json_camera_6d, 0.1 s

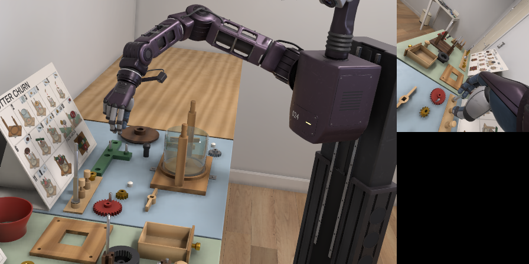R -201 -12 1312, -14 92 36, -29 31 -91, 26, tips 12 20 104, 20 59 105, 5 58 105, -9 34 55, -18 33 50. Base. Camera 710, 10 -92 -38
{"arm": {"position": [-0.201, -0.012, 1.312], "rotation": [0.945, 0.234, -0.227, -0.293, 0.306, -0.906], "gripper": 0.026, "thumb": [0.012, 0.020, 0.104], "index": [0.020, 0.059, 0.105], "middle": [0.005, 0.058, 0.105], "ring": [-0.009, 0.034, 0.055], "little": [-0.018, 0.033, 0.050]}, "base": [0.000, 0.000, 0.000]}

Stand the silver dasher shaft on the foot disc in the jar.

{"arm": {"position": [-0.220, -0.013, 1.292], "rotation": [0.880, 0.284, -0.381, -0.452, 0.255, -0.855], "gripper": 0.026, "thumb": [0.012, 0.020, 0.104], "index": [0.020, 0.059, 0.105], "middle": [0.005, 0.058, 0.105], "ring": [-0.009, 0.034, 0.055], "little": [-0.017, 0.033, 0.050]}, "base": [0.000, 0.000, 0.000]}
